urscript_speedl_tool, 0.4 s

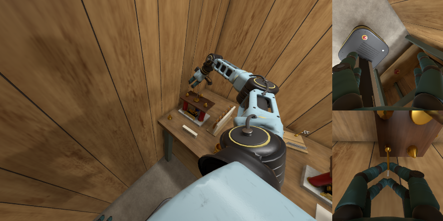R 187 428 694, -33 88 34, -72 0 -70, 0, tips 19 -6 131, 19 8 131, -19 5 130, -19 -6 130. L -254 666 -57, 21 92 33, 4 -34 94, 112, tips 19 66 131, 19 -66 131, -19 -66 131, -19 66 131. Base. Head -42 45. Camera 1414, 0 71 71, 100 0 0

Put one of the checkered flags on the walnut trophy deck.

speedl(in_tool([0.001, -0.001, 0.003, 0.00, 0.00, 0.00]), a=5) # right
rq_move(255) # right
set_thumb([0.000, -0.013, 0.007]) # right
set_index([0.003, 0.022, 0.014]) # right
set_middle([0.000, 0.016, 0.011]) # right
set_ring([0.000, -0.018, 0.010]) # right
speedl(in_tool([0.000, 0.000, 0.000, 0.00, 0.00, 0.00]), a=5) # left
rq_move(0) # left
set_thumb([0.000, 0.000, 0.000]) # left
set_index([0.000, 0.000, 0.000]) # left
set_middle([0.000, 0.000, 0.000]) # left
set_ring([0.000, 0.000, 0.000]) # left
set_base([0.000, 0.000, 0.000])
set_head([0.00, 0.00])
